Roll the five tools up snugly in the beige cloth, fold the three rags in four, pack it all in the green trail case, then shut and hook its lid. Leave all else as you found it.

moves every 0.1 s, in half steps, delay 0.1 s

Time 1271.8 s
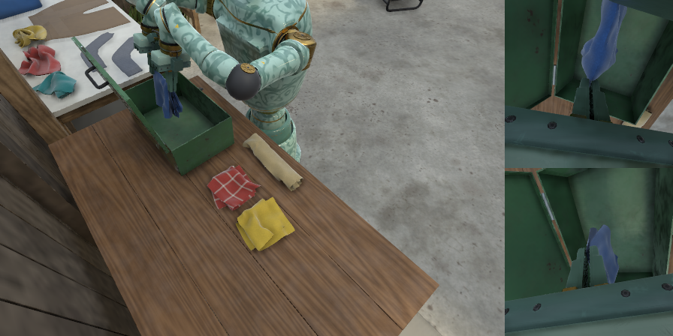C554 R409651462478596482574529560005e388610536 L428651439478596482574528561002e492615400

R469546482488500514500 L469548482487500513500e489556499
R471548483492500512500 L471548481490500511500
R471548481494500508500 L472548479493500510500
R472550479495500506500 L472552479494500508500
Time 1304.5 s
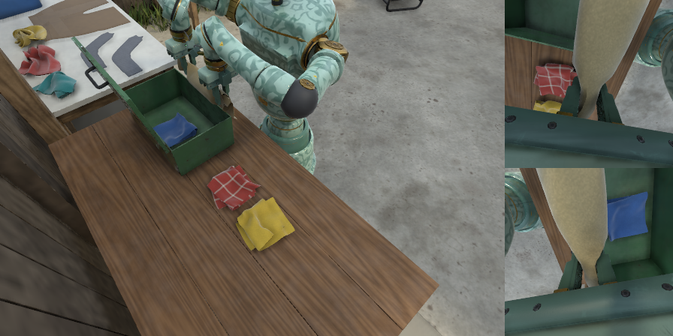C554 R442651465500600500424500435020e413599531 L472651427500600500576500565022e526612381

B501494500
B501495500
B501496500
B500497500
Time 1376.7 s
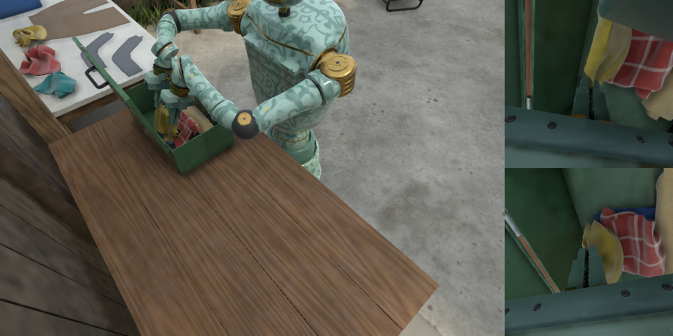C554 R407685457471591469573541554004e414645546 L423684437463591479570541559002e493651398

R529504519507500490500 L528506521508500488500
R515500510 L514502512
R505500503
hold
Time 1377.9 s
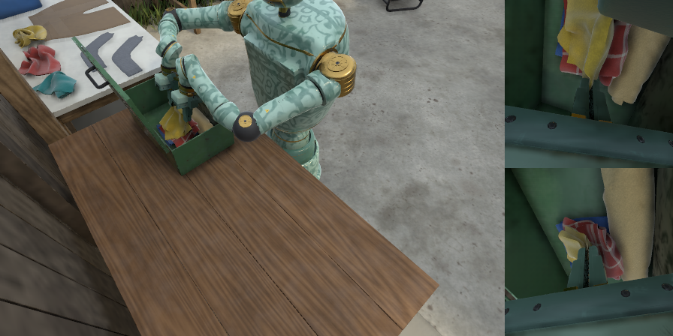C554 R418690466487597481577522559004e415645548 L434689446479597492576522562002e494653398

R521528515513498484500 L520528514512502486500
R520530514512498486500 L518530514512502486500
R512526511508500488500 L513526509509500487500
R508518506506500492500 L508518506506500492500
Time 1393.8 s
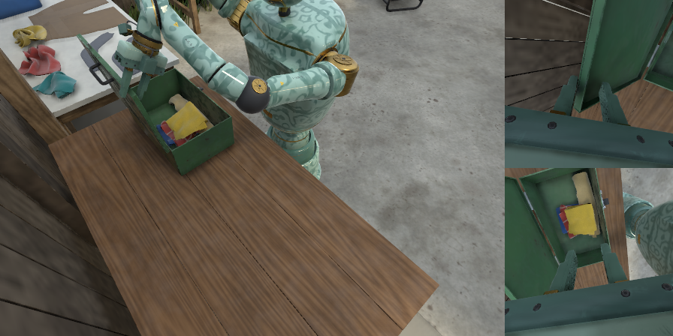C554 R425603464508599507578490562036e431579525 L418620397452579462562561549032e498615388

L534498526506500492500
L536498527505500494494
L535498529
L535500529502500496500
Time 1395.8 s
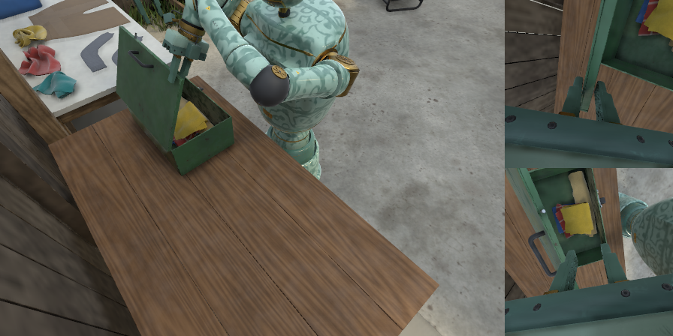C554 R425603463512599509577485562036e431578523 L443625417456583465565556551019e508602380

R502506492504500496500e512488486 L528518523496500504500
R499514488505500494500e506496483 L528518521497500505500
R498522486506500492500e496506478 L526518520497500505500
R499528484506500492500e491512478 L524520519496500504500
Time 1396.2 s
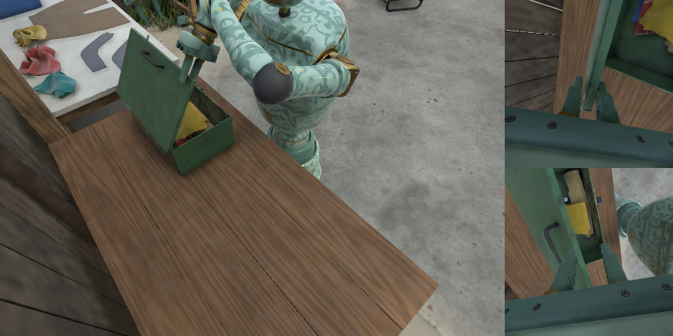C554 R425605461516598513577479561036e433577520 L449629422452580463562561549019e510601380

R501532485506500492500 L522520518495500506500
R499534488505500494500 L522520518495500506500
R498534490503500495500 L522520518495500506500
R501536494503500495500 L522522518495500506500
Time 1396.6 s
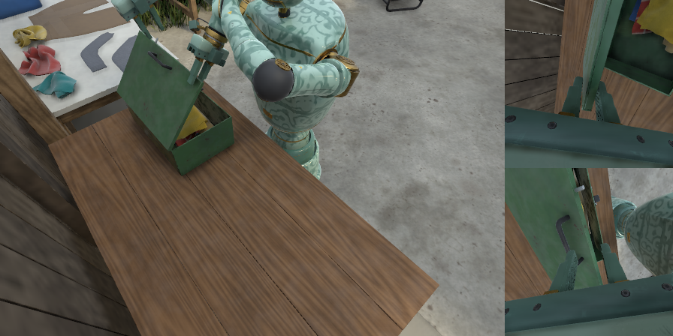C554 R424612457521596517575472560036e431580516 L454633425449576459559565547019e510599381

R501538494505500494500e490514493 L520522517494500508500
R501540494504500496500e489514495 L518520514494500508500
R501538494503500495500 L517518511495500506500
R501530498 L512516511496500504500
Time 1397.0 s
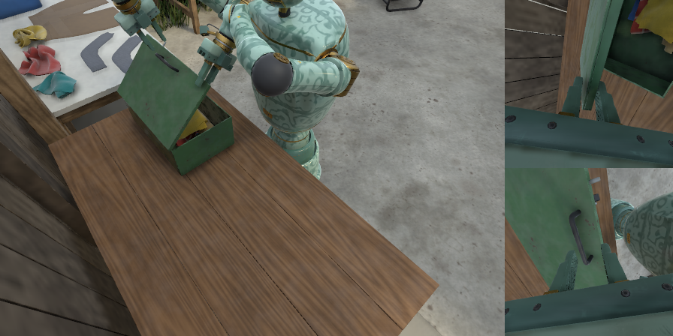C554 R425621456525595520574468559036e428584514 L458638428444571456555571544019e510597383

R501522498501500498500 L509512509496500503500
R503512499
hold
L502500501500500500500
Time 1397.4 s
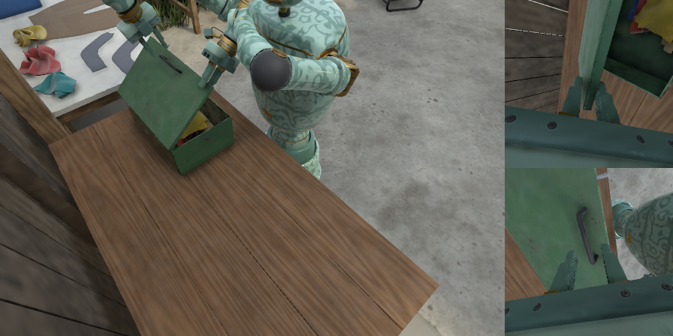C554 R425625455527594521573466559036e425587514 L459640430443569455554573542019e509595385

hold
R502500501
R503508504
R504518504
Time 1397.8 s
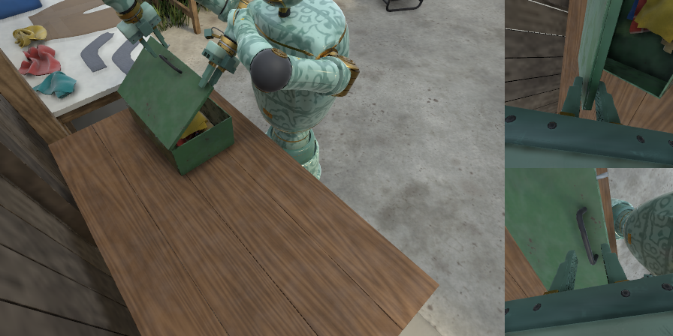C554 R425625456527594521573466559036e425587514 L459641430443569455554573542019e509595385

R506526505
R508532506503500499500
R510534507
R510534507
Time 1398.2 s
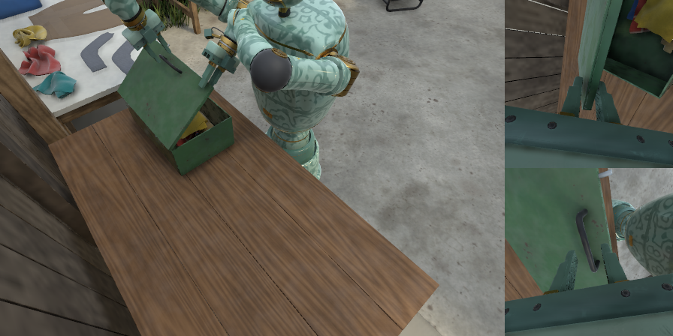C554 R426631457527594522573465558036e423591516 L460641430443569455554573542019e509595385

R506526505
R504518504
R504510502500502500500
R502502501
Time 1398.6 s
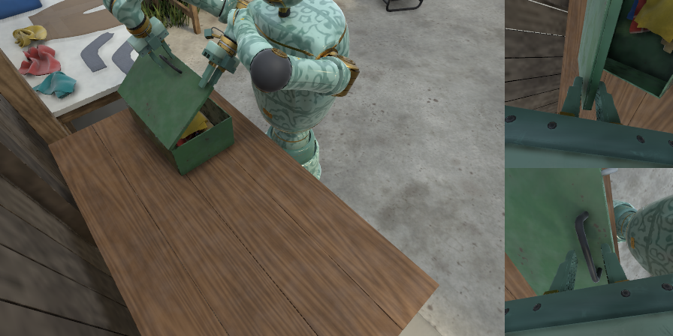C554 R427637458527594522573465558036e420594518 L460641430443569455554573542019e509595385

hold
hold
R502502501500500500496
R504506502
R504506502500500500496
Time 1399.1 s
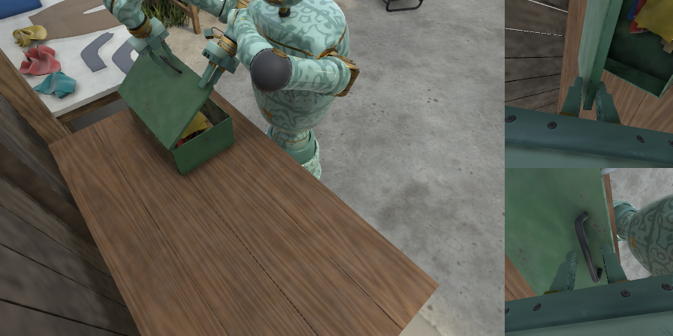C554 R427637458527594522574465558034e420595518 L460641430443569455554573542019e509595385

R502502501500500500496
R500498500500500500496
R500498500500500500496
R502498501500500500496
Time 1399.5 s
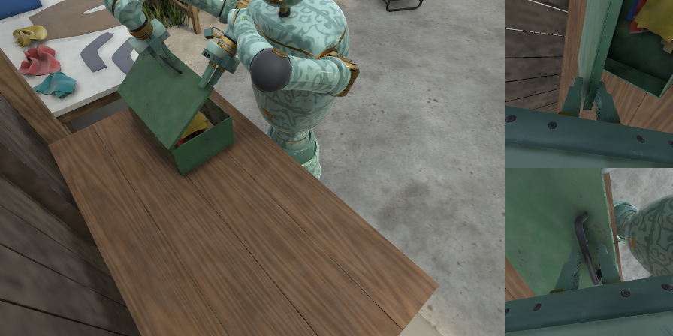C554 R427638458527594522574465558026e419596518 L460641430443569455554573542019e509595385

R502500501500500500496
R500500500500500500496
R500500500500500500496
R502498501500500500496
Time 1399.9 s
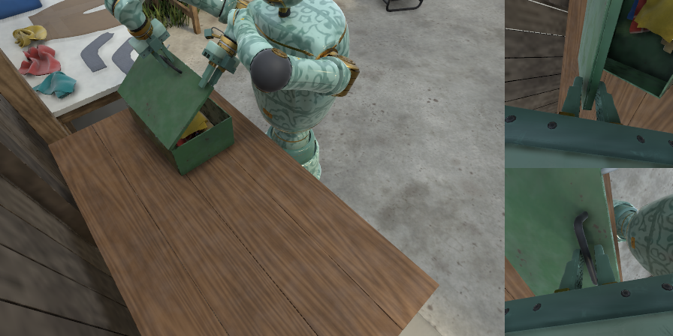C554 R427638458527594522574465558018e419596518 L460641430443569455554573542019e509595385

R502498501500500500496
R500498500500500500496
R501498503500500500497
hold
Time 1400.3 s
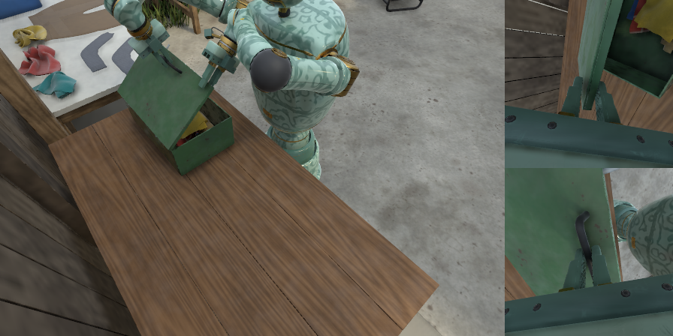C554 R427638458527594522574465558011e419596518 L460641430443569455554573542019e509595385

hold
R503498504500500500497
hold
hold
L504498497499500502520
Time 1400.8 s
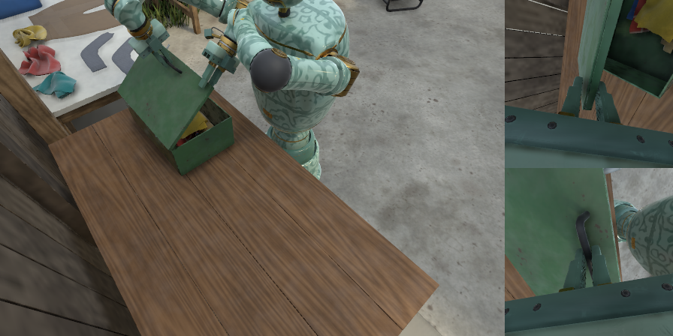C554 R427638458527594521573465559010e419596518 L460641430443569455554573542019e509595385

L508498493e505504491
L516498486500500500500e511506483
L524498479e520504474
L535498466
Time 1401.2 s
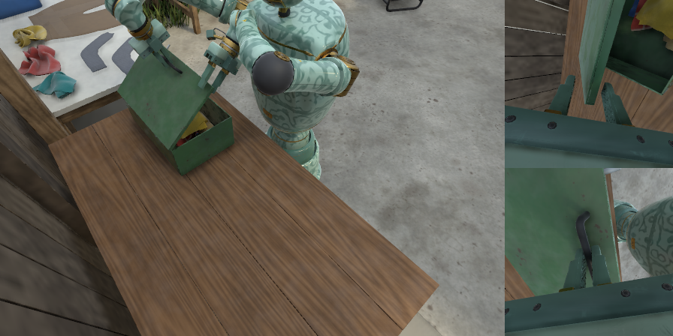C554 R427638458527594522573465559010e419596518 L462640427443568455554573542039e510596383

L545498456
L549496453
L547498456501498498500e551506456
L543500464505492494500e542508465
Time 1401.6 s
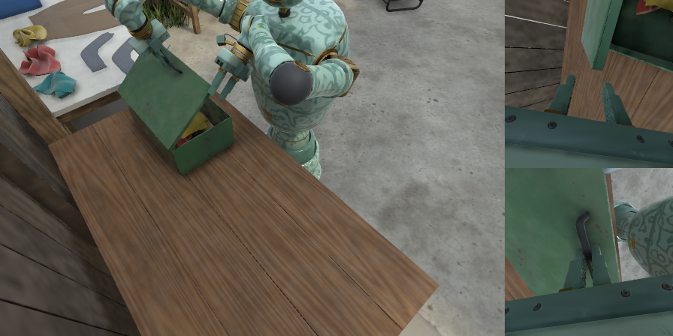C554 R427638458527594522573465559010e419596518 L471640418442568455553573542039e519596374

R503498504499504502500 L539504472510486489500e537498476
R510506507497504505500 L537506481513484488500
R518516514496502507500 L535508484513484487500
R522524518494502508500 L534508486513484487500
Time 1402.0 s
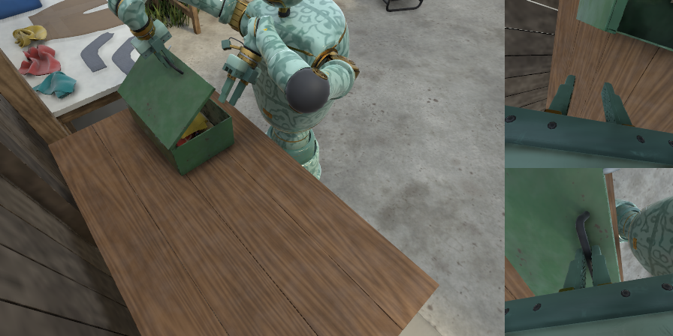C554 R428639459525595520574468559010e419596520 L479641412451575456554566553039e528596368

R522526518494502508500 L534508486513484488500
R521528515493502510500 L533510488513486488500
R521530515493504510500 L533512488513486488500
R521530515494502508500 L531512487513484488500
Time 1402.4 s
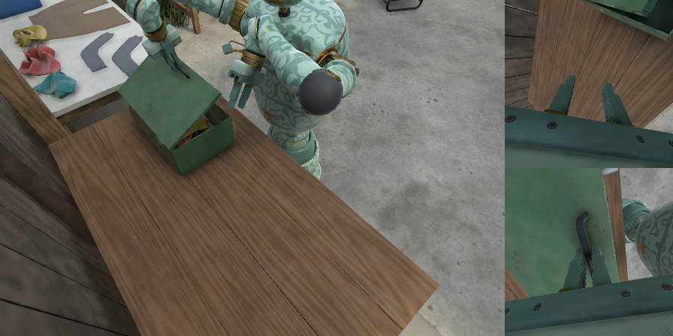C554 R433646463518597514576477561010e417601526 L485644409463583459553555564039e534596365

R520530513495502506500 L532512485513484488500
R519532512494502508500 L533512483513486488500
R517532511494502508500 L534514481513486488500e529516483
R516532508494502508500 L533516479513484491500e531524480
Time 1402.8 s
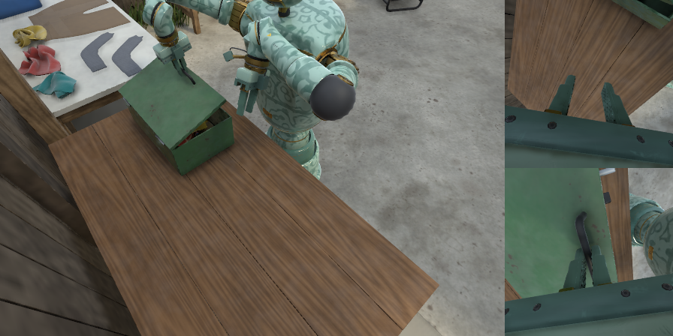C554 R436654466511599509577486562010e415606531 L492646406475590464549544575039e540597362

R514530507495502506500 L534516477513484493500
R512528506495502506500 L535518475514484494500
R512526504495502506500 L536520473515484492500
R510524503495502506500 L534522472515484492500
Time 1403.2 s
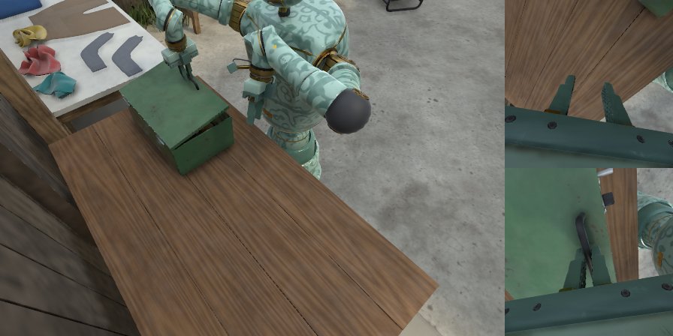C554 R438661467505600505578493562010e414610534 L499650401484594471542533584039e549602358

R510520503496502504500 L534524472513484493500
R508516502496502503500 L534522472513486493500
R507512499496502503500 L531520475512488495500
R505508498 L523516480509490496500
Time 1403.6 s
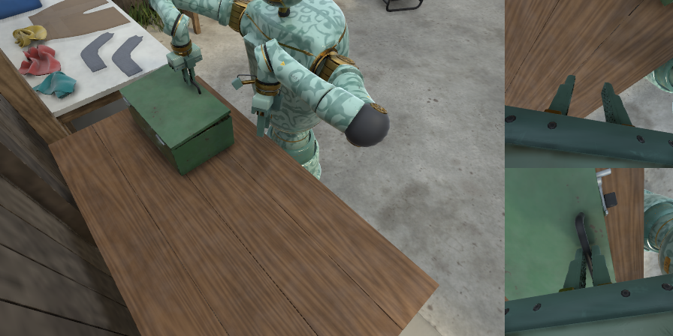C554 R440665468500600501578499562010e413612535 L506655395492598480534522591039e559609354

R505504498 L519512485506492496500
R504500497498502499500 L512508490
R504498497
R504498497
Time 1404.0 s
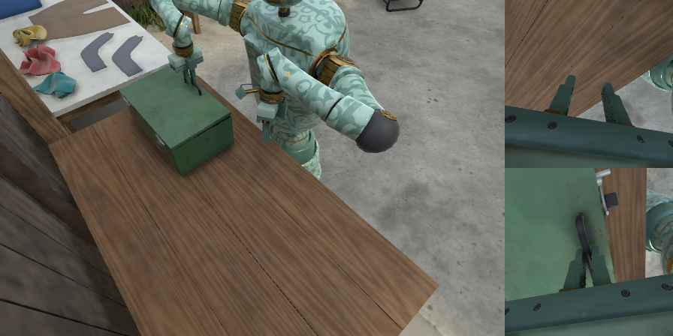C554 R440667469499600501578500562010e413613536 L509658392494598483530518594039e566613353

hold
hold
R504500497
R504502497
R504504497
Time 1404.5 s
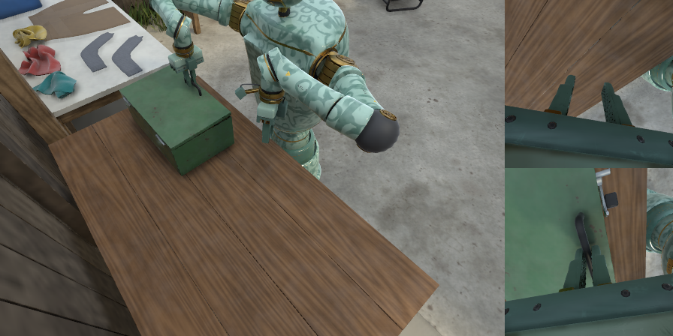C554 R440667469499600501578500562010e413613536 L509658392494598483530518594039e566613353

R504504497
R504504497
R504504497
R504504497
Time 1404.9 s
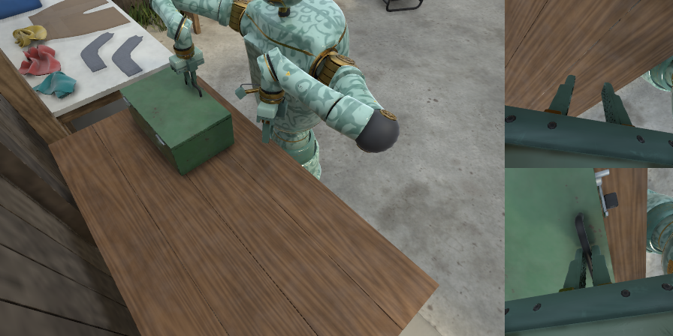C554 R440669469499600501578500563010e413614536 L509658392494598483530518594039e566613353

R504504497
R503506499
R503498499500500500500
hold
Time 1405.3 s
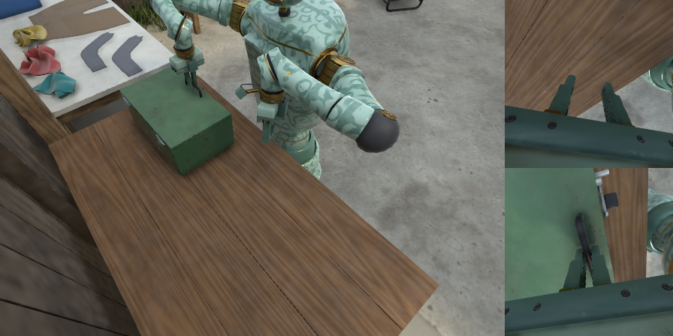C554 R440669469499600500578501563010e413615536 L509658392494598483530518594039e566613353

hold
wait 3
R502498501500500500500
hold
hold
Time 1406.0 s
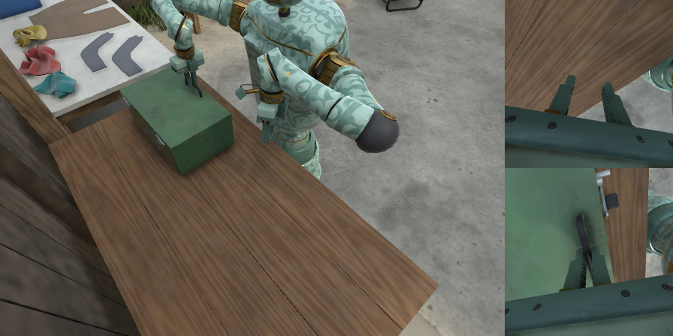C554 R440669469499600500577501564010e413615536 L509658392494598483530518594039e566613353

hold
R502498501500500500500
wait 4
R502498501500502500520
R503498499501506498500
hold
hold
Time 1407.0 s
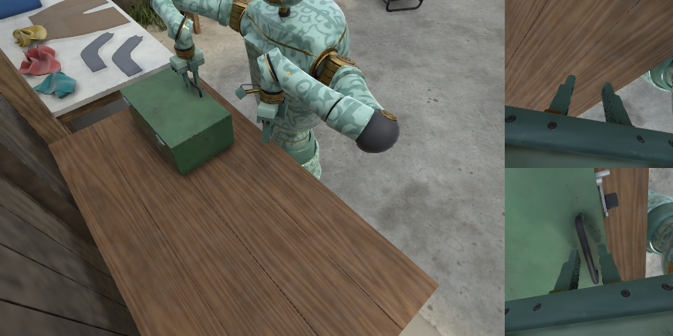C554 R440669469499600500578500563030e413615536 L509658392494598483530518594039e566613353

hold
hold
R500490500
R499476502
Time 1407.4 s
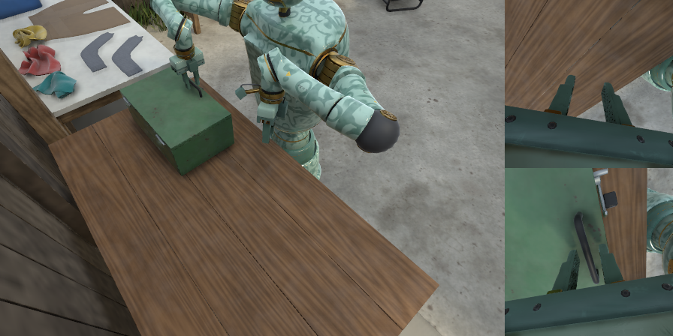C554 R440669469500600501579500562030e413615536 L509658392494598483530518594039e566613353

R502456505
R503438513
R503440517
R503456520
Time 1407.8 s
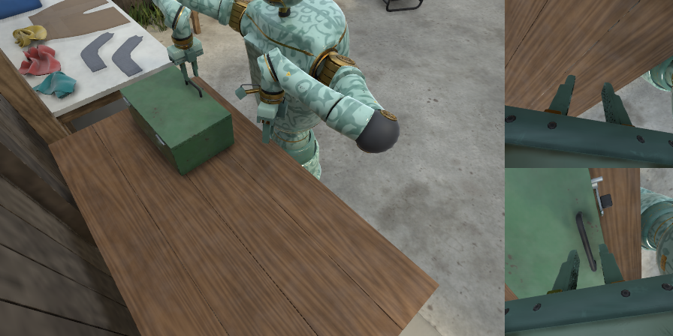C554 R440659470499600500579500562030e414611537 L509658392494598483530518594039e566613353

R503476515
R501490507
hold
hold
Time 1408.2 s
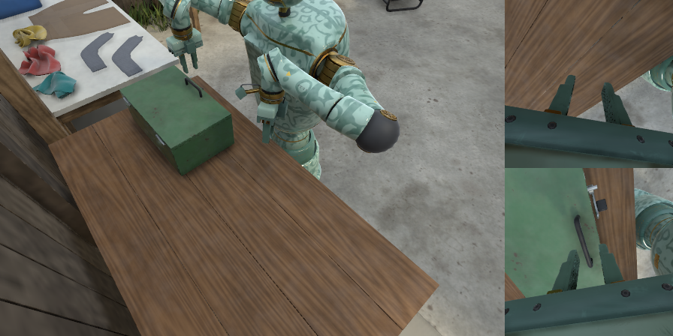C554 R441654473500600500578500562030e416608540 L509658392494598483530518594039e566613353

hold
B497500500
R502498501 B489500500
B479500500
B467500500
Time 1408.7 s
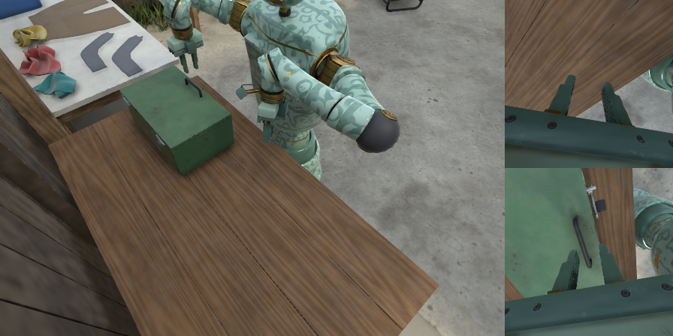C554 R442655474500600501579500562030e417608541 L510658393495598483530518594039e567613354

B457500501
B448500501
B441500500
B436500500
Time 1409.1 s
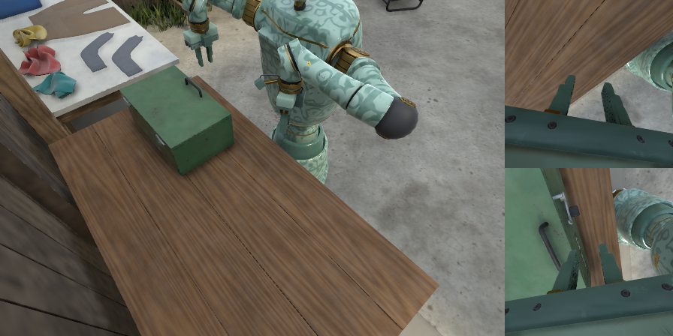C554 R456654484500600501578500562030e431608552 L524658404494598483530518594039e581613365

B434500500
B433500501
B435500501
B439500500
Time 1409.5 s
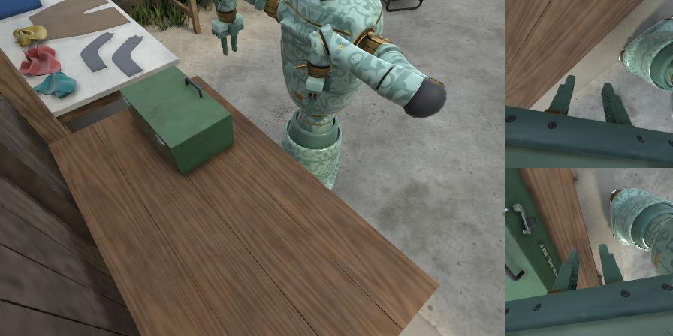C554 R479654501500600501578500562030e453608569 L547658421494598483530518594039e603613382

B444500500
B452500500
B462500500
B473500500
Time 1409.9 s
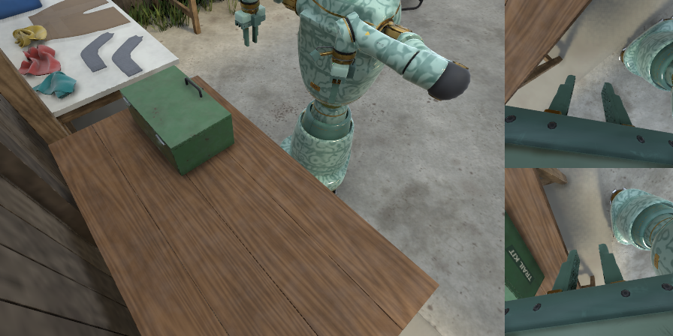C554 R498654516499600500578500562030e472608583 L566657436494598483530518594039e622613397

B485500500
hold
hold
hold
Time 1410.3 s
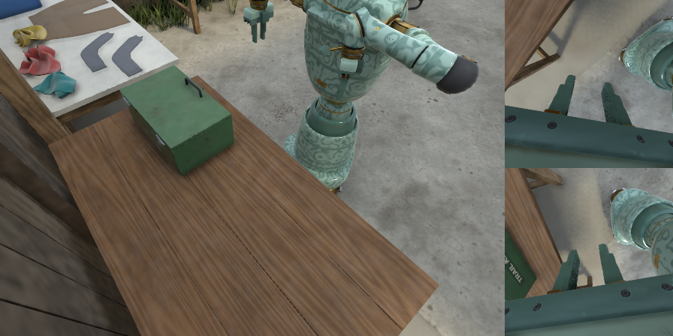C554 R504654521499600500578500562030e478608588 L572658440494598483530518594039e629613401

hold
hold
hold
hold
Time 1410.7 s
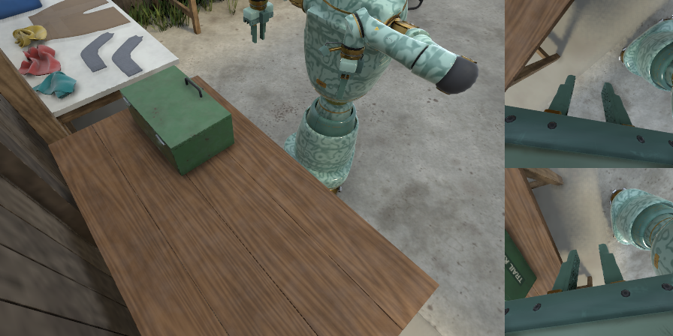C554 R504654521499600501578500562030e478608588 L572658440494598483530518594039e628613401

hold
hold
hold
R502502496498498499500
R505506491496494496500
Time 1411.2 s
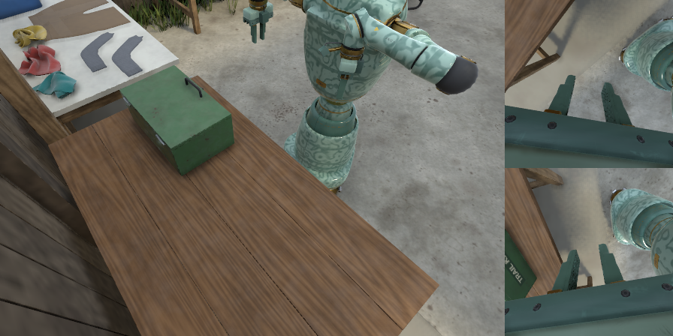C554 R503654520500600500578500562030e478608588 L571658440494598483530518594039e628613401

R510510485493488492500
R513512480489482490500e497512496
R516516472486478488500e496514500
R521518463480476486500e495518502
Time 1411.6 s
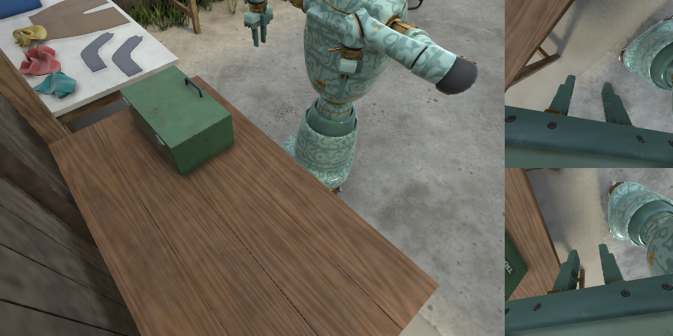C554 R505657517506600495571499570030e477610587 L571658440494598483530518594039e628613401

R526520457476472481500e494524499
R533520452471470478500e493530501
R536516447466470478500e493532501
R541510442461470476500e493538501
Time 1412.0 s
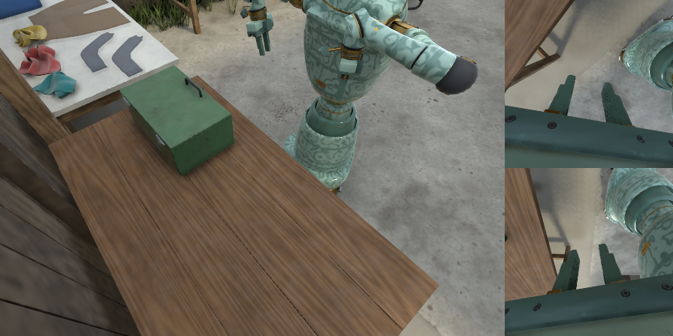C554 R512661507522595480555505583030e476615587 L571658440494598483530518594039e628613401

R542506439455472475500e494542504
R542500434448476474500e495546506
R539490432444480474500e496548507
R531480430441488475500e497548510
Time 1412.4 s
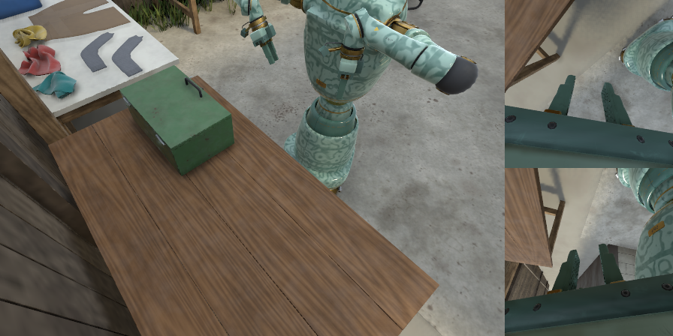C554 R520662493545578457541525588030e474623586 L571658440494598483530518594039e628613401

R521474432438496475500e500550509
R507470434435504478500e502552514
R488466436436514481500e503554515
R469466442438524484500e506554514
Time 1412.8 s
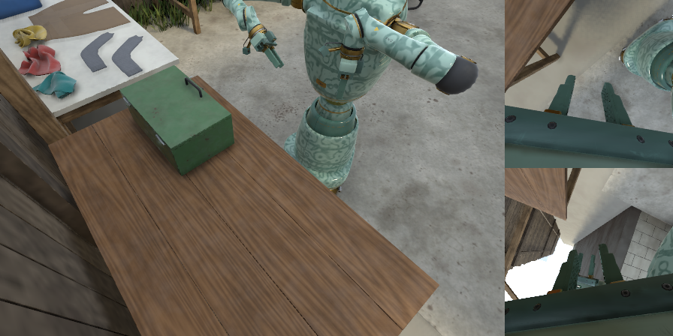C554 R524656479556544430546554571030e474633587 L571658440494598483530518594039e628613401

R451470451441532488500e508552515
R433478459445540493500e510550516
R416490471453550496500
R403502484462556499500
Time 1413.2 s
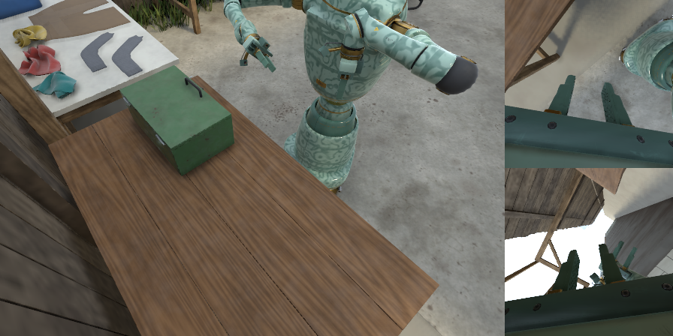C554 R512651468538507408563571531030e475643590 L571658440494598483530518594039e628613401

R395514499471560503500e515544519
R392528510478562507500e516544517
R392542524488564510500e518540518
R398550538496564512500e518536518
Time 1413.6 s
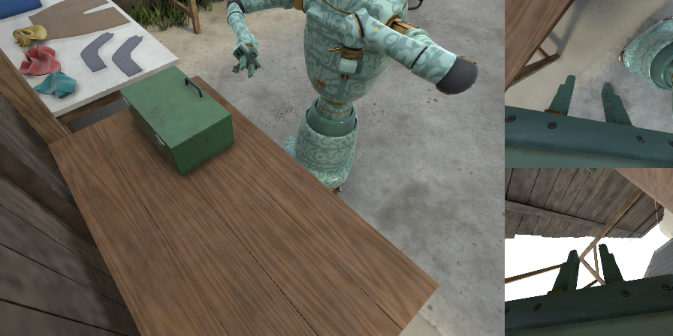C554 R490655468496489401565575489030e479653594 L571658440494598483530518594039e628613401

R406556549503562513500
R416562556509558513500
R425562560515554514500
R436558564518550514500
